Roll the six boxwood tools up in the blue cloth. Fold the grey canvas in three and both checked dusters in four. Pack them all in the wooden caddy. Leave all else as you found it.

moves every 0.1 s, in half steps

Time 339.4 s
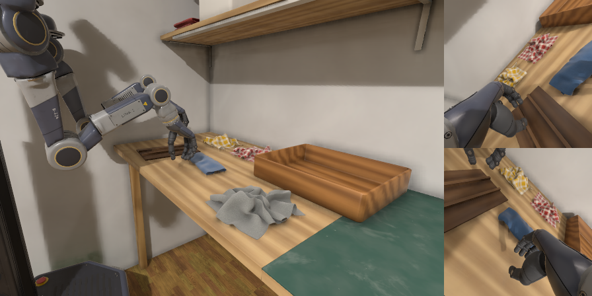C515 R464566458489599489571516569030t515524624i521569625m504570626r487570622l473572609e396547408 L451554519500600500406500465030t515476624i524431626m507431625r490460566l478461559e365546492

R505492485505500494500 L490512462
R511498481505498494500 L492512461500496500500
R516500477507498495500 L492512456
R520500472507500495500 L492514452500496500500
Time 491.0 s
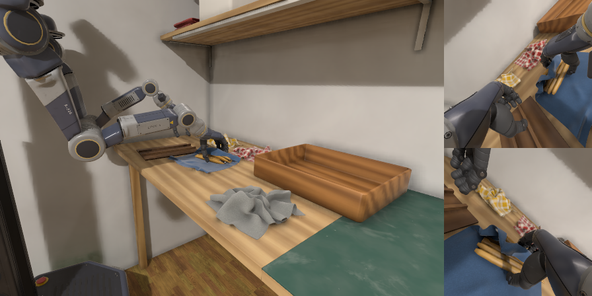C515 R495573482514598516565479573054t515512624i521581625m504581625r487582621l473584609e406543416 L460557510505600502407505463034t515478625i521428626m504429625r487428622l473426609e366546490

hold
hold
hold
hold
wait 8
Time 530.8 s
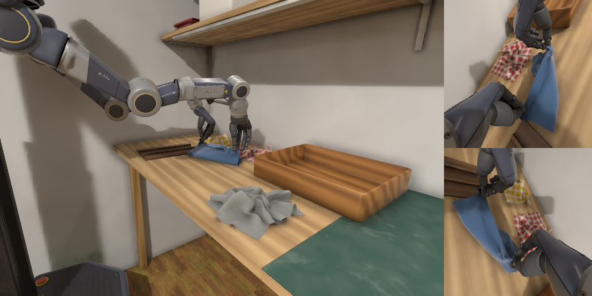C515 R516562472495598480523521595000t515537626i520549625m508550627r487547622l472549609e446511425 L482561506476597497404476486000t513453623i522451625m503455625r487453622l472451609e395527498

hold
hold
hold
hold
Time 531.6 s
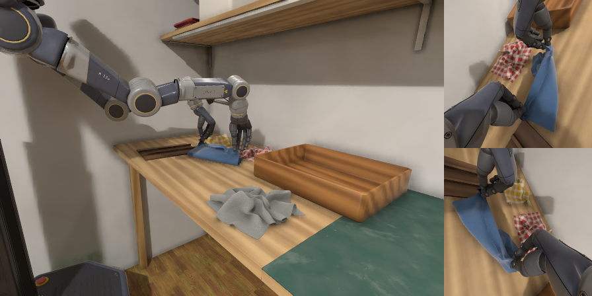C515 R516562472495598480523521595000t515537626i520549625m508550627r487547622l472549609e446511425 L482561506476597497404476486000t513453623i522451625m503455625r487453622l472451609e395527498

hold
hold
hold
hold
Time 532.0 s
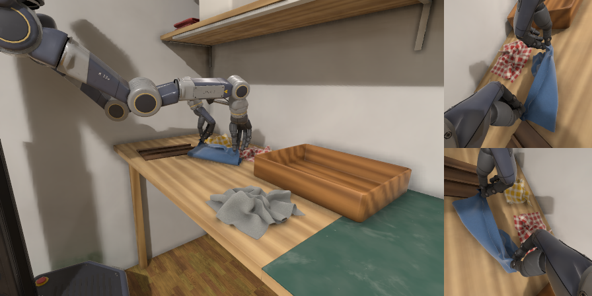C515 R516562472495598480523521595000t515537626i520549625m508550627r487547622l472549609e446511425 L482561506476597497404476486000t513453623i522451625m503455625r487453622l472451609e395527498

hold
hold
hold
hold
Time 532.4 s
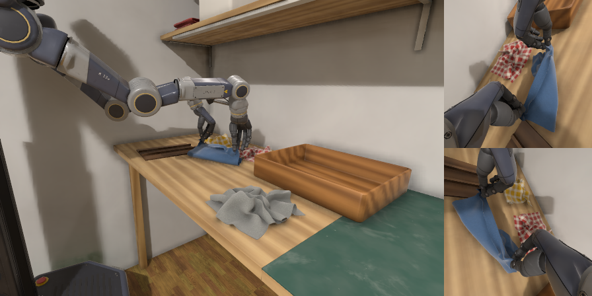C515 R516562472495598480523521595000t515537626i520549625m508550627r487547622l472549609e446511425 L482561506476597497404476486000t513453623i522451625m503455625r487453622l472451609e395527498

hold
hold
hold
hold
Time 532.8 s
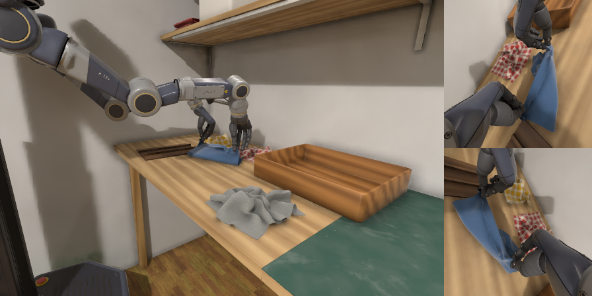C515 R516562472495598480523521595000t515537626i520549625m508550627r487547622l472549609e446511425 L482561506476597497404476486000t513453623i522451625m503455625r487453622l472451609e395527498

hold
hold
hold
hold
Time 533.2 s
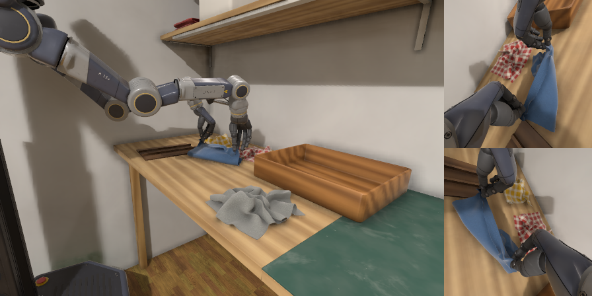C515 R516562472495598480523521595000t515537626i520549625m508550627r487547622l472549609e446511425 L482561506476597497404476486000t513453623i522451625m503455625r487453622l472451609e395527498

hold
hold
hold
hold
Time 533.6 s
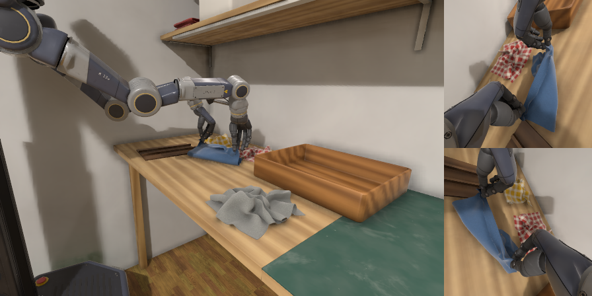C515 R516562472495598480523521595000t515537626i520549625m508550627r487547622l472549609e446511425 L482561506476597497404476486000t513453623i522451625m503455625r487453622l472451609e395527498

hold
hold
hold
hold
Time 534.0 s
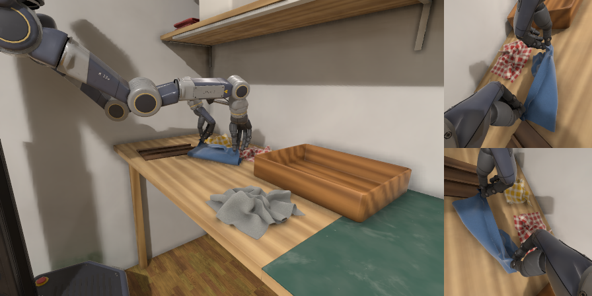C515 R516562472495598480523521595000t515537626i520549625m508550627r487547622l472549609e446511425 L482561506476597497404476486000t513453623i522451625m503455625r487453622l472451609e395527498

hold
hold
hold
hold
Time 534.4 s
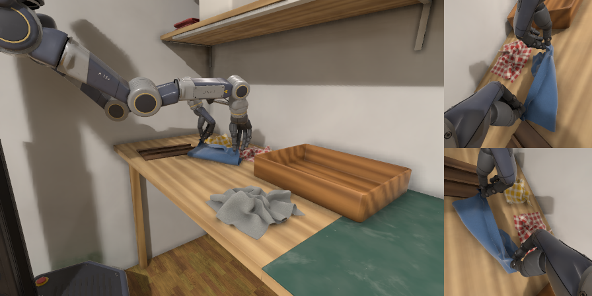C515 R516562472495598480523521595000t515537626i520549625m508550627r487547622l472549609e446511425 L482561506476597497404476486000t513453623i522451625m503455625r487453622l472451609e395527498

hold
hold
hold
hold
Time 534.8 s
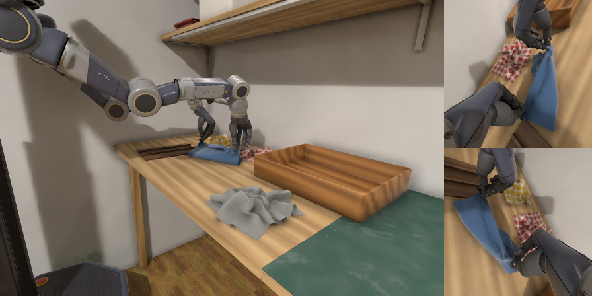C515 R516562472495598480523521595000t515537626i520549625m508550627r487547622l472549609e446511425 L482561506476597497404476486000t513453623i522451625m503455625r487453622l472451609e395527498

hold
hold
hold
hold
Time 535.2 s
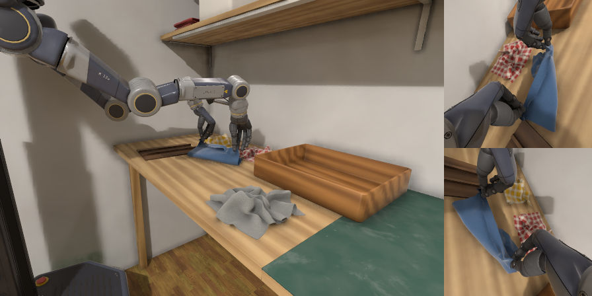C515 R516562472495598480523521595000t515537626i520549625m508550627r487547622l472549609e446511425 L482561506476597497404476486000t513453623i522451625m503455625r487453622l472451609e395527498

hold
R500500500500502500500 L501502503
R502504501503502499500 L505506504500498500500
R502506501505502498500 L508508506
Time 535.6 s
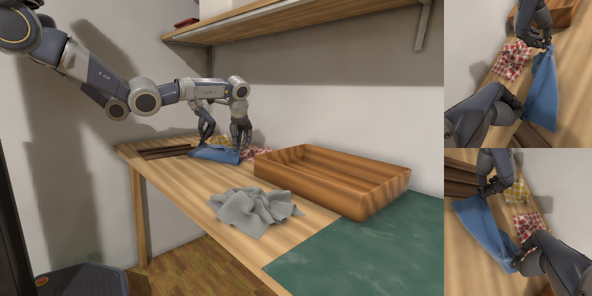C515 R517562472495598481524520595000t515536626i520549625m508550627r487547622l472549609e446511425 L483562506476597497404476486000t513453623i522451625m503455625r487453622l472451609e395527498

R501506503505502498500 L510508507500498500500
R503506504505502498500 L510508507500498500500
R503506504505504498500 L510510507500496500500
R503506504 L510510507
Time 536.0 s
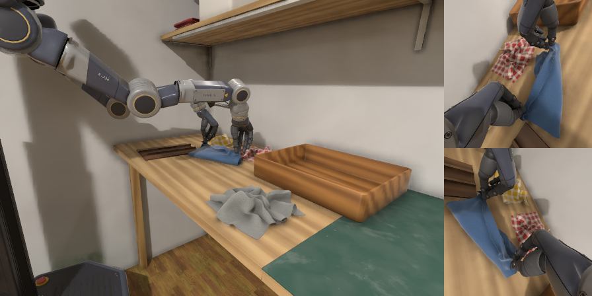C515 R518564473496599484526516595000t515536626i520549625m508550627r487547622l472549609e446512424 L485564508476597496404476485000t513453623i522451625m503455625r487453622l472451609e397525498

R503506504504502497500 L510510507501498498500
R504508502505502498500 L510512507501498498500
R502510501504502500500 L508512506
R504510502503502499500 L508514506500498500500
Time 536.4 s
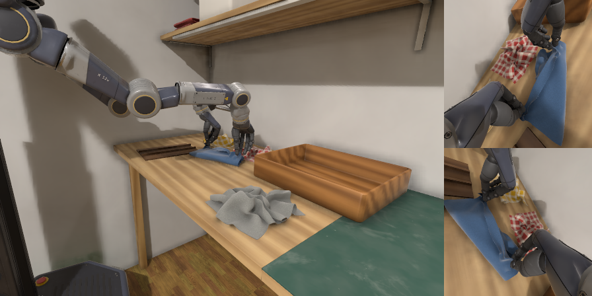C515 R519566474496599488528513595000t515537626i520549625m508550627r487547622l472549609e446512424 L488567510476597496405476483000t513453623i522451625m503455625r487453622l472451609e399523498

R504512502503504499500 L508516506500496500500
R502510501 L506516505
R502508501503502499500 L506514505501498498500
R500508500 L505510504501498498500
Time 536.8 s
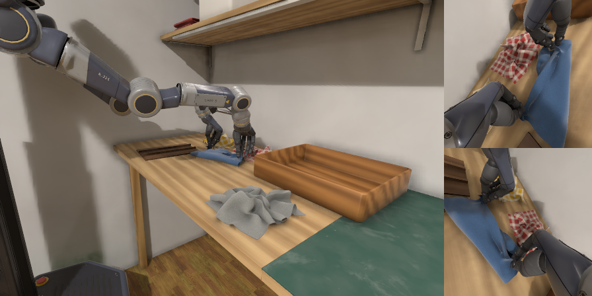C515 R520569475496599489530511595000t515537626i520549625m508550627r487547622l472549609e447511423 L490571511476597495405476481000t513453623i522451625m503455625r487453622l472451609e400522498

R500506500501502498500 L502508501500498500500
R498502499 L500504500
hold
hold
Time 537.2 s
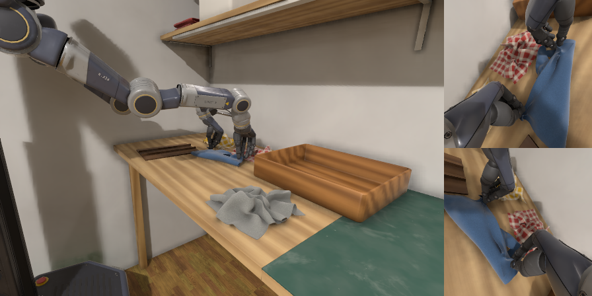C515 R521570475497599490531511595000t515537626i520549625m508550627r487547622l472549609e447512423 L491572511476597495405476480000t513453623i522451625m503455625r487453622l472451609e401521498

hold
hold
hold
hold
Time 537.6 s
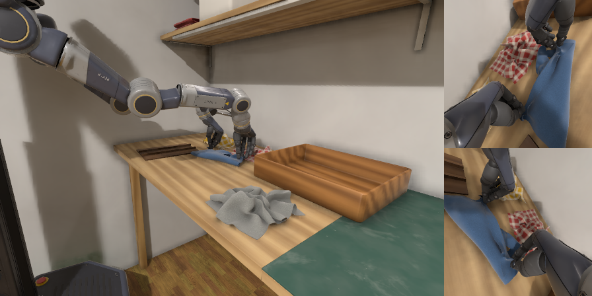C515 R521570475497599490531511595000t515537626i520549625m508550627r487547622l472549609e447512423 L491572512476597495405476480000t513453623i522451625m503455625r487453622l472451609e401521498

hold
hold
hold
hold
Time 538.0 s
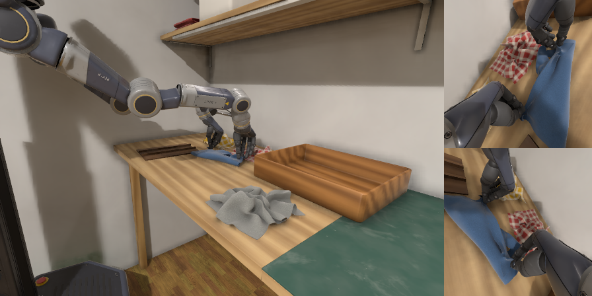C515 R521570475497599490531511595000t515537626i520549625m508550627r487547622l472549609e447512423 L491572512476597495405476480000t513453623i522451625m503455625r487453622l472451609e401521498

hold
hold
hold
hold
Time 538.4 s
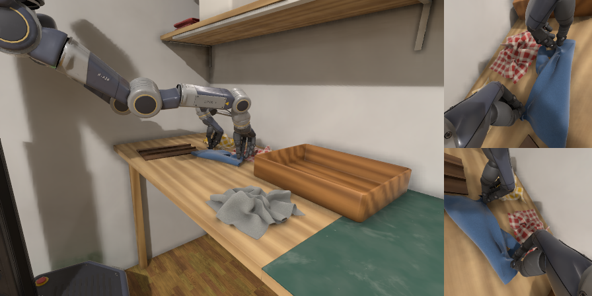C515 R521570475497599490531511595000t515537626i520549625m508550627r487547622l472549609e447512423 L491572512476597495405476480000t513453623i522451625m503455625r487453622l472451609e401521498

hold
hold
hold
hold
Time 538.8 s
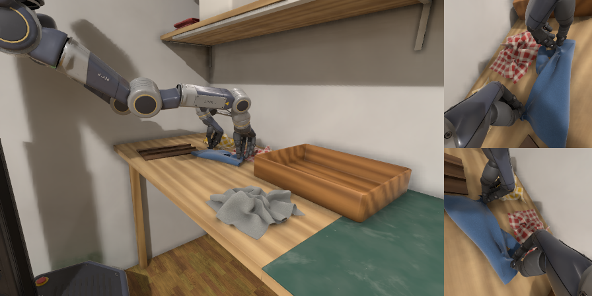C515 R521570475497599490531511595000t515537626i520549625m508550627r487547622l472549609e447512423 L491572512476597495405476480000t513453623i522451625m503455625r487453622l472451609e401521498

hold
R493492497 L491488496501502498500
R488484492500498500500 L483476489500504496500
R485478490500496500500 L478468485501506494500
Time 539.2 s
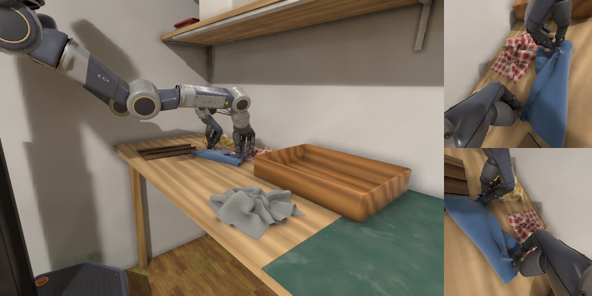C515 R520569474497599490530511595000t515537626i520549625m508549627r487547622l472549609e446513423 L489570511478597495404477481000t513453623i522451625m503455625r487453622l472451609e399523498

R485478490500496500500 L476464481501506494500
R485482490500496500500 L476468481501506494500
R483484489e488510507 L476474481501506494500
R481490489500498500500e486512506 L474482481501506494500
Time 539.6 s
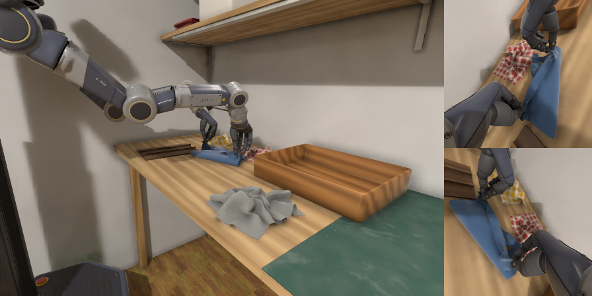C515 R517565473497599490528510596000t515536626i520549625m508549627r487547622l472549609e443517424 L485564507482598497403482485000t513453623i522451625m503455624r487453622l472451609e393529497

R483492489502496501500 L472488480501506494500
R484496488503496499500 L472490480500506496500
R484496488505498498500 L471492477500504496500
R482496487 L471492477501504494500
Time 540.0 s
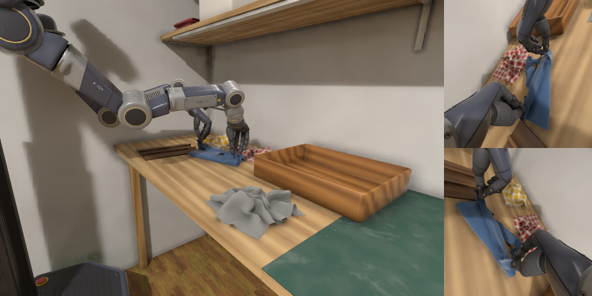C515 R514564470498600492526509596000t515537626i520549625m508549627r487547622l472549609e439521424 L480561503487599498401487489000t513453623i522451625m503455624r487453622l472451609e387535496

R480496486504498500500 L471494477501504494500
R480498486505498498500 L469496476501504494500
R481500484505498498500 L469498476501504494500
R481500484504498500500 L471500477501506494500
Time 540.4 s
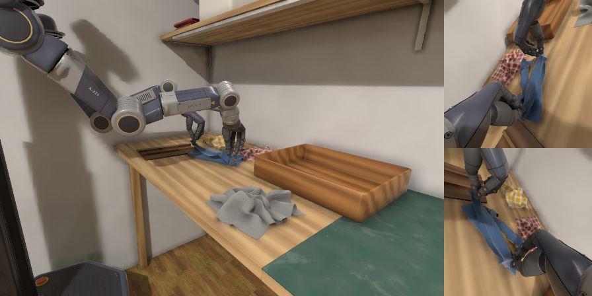C515 R510564467499600496525504597000t515537626i520549625m508549627r487547622l472549609e435526423 L473560497493600500401493492000t513453623i522451625m503455624r487453622l472451609e380540493

R477502482504496500500 L471502477499506493500
R476506481505496498500 L471506477499506493500
R476510481505498498500 L471510477501506494500
R476510481504498500500 L470514479501506494500
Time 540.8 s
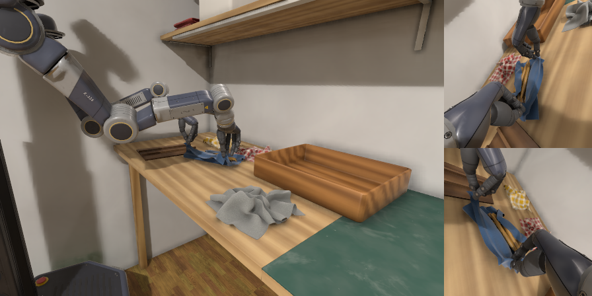C515 R505565464501600500522500597000t515537626i520549625m508549627r487547622l472549609e430531420 L467562492498600500400498497000t513453623i522452625m503455624r487453622l472451609e372544491

R476510481504496500500 L470514479499504493500
R477510480504498500500 L472512480499502493500
R475508479504498500500 L472512480501502494500
R475506479 L475512479500502496500
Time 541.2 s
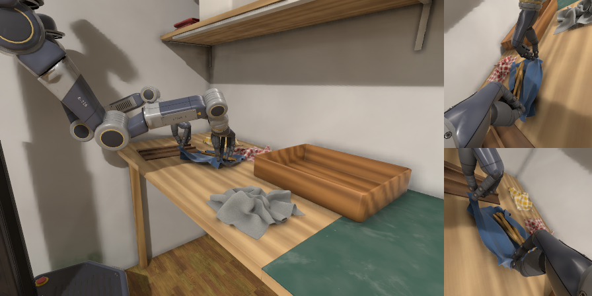C515 R500567459501600503521497598000t515537626i520549625m508549627r487547622l472549609e425535417 L461565488503600500400503499000t513453623i522452625m503454624r487453622l472451609e363547487

R476504481503500499500 L477510480500502496500
R477502480504500500500 L476510481
R475502479504500500500 L477510482499500497500
R475502479 L479508483
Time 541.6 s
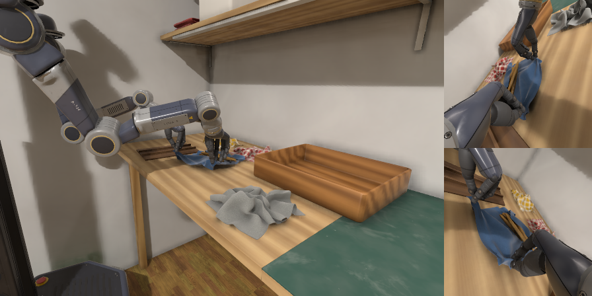C515 R495568455501600506521494598000t515537626i520549625m508549627r487547622l472549609e420539414 L456567484506600500400506500000t513452622i522452625m503454624r487453622l472451609e357549484

R477502480e478512494 L478504485501500498500
R475500479e480510495 L480502486
R472498480 L481502484
R475498479 L483502485
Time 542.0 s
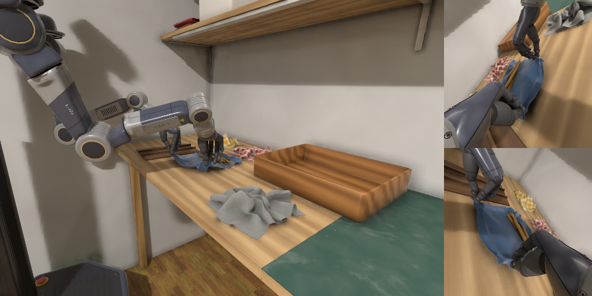C515 R490568451502600506521493598000t515537626i520549625m508549627r487547622l472549609e415542412 L452568481507600500400507500000t513452622i522452625m503454624r487453622l472451609e352550483

R475500479 L484500488
R477500482 L485500490
R484500488 L488500492
R490498493 L494500495
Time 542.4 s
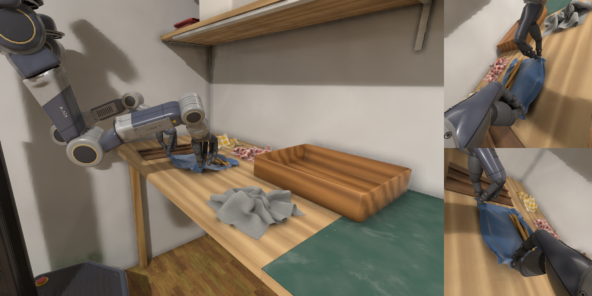C515 R485568447501600506521494598000t515537626i520549625m508549627r487547622l472549609e411544409 L450568479507600500400507500000t513452622i522452625m503454624r487453622l472451609e349550482

hold
hold
hold
hold
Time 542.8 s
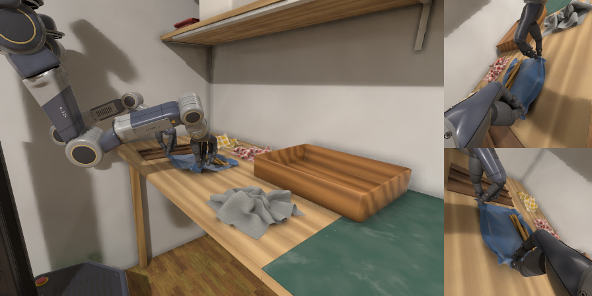C515 R485568447501600506521494598000t515537626i520549625m508549627r487547622l472549609e411544409 L449569478507600500400507500000t513452622i522452625m503454624r487453622l472451609e349550481

hold
R500500500
hold
hold
